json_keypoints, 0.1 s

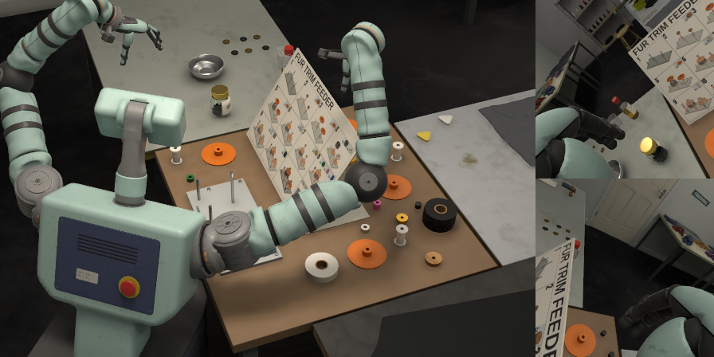R 613 -355 314, 3 16 -99, 100 7 4, 60, tips 13 3 104, 18 75 106, 4 76 105. L 539 134 327, 5 -4 -100, -80 59 -6, 81, tips 13 10 103, 18 -89 104, 3 -89 105. Base. Camera -909 -655 1428, 70 23 -68, 31 -95 0
{"right": {"points": [609.9, -375.0, 432.7, 573.1, -358.0, 312.8, 652.9, -352.7, 315.8], "thumb": [12.6, 2.9, 104.4], "index": [17.7, 75.2, 105.6], "middle": [3.5, 75.7, 105.3]}, "left": {"points": [533.3, 138.4, 447.1, 499.0, 163.8, 324.2, 579.8, 104.1, 330.5], "thumb": [12.8, 10.3, 103.3], "index": [17.8, -89.0, 104.3], "middle": [3.5, -89.5, 105.3]}, "base": [0.0, 0.0, 0.000]}

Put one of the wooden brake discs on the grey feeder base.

{"right": {"points": [621.2, -424.9, 408.1, 586.0, -401.8, 288.8, 666.0, -400.8, 292.3], "thumb": [12.8, 2.8, 104.1], "index": [17.7, 75.5, 105.6], "middle": [3.5, 76.6, 105.3]}, "left": {"points": [533.5, 138.4, 447.0, 499.1, 163.6, 324.1, 579.9, 104.1, 330.4]}}
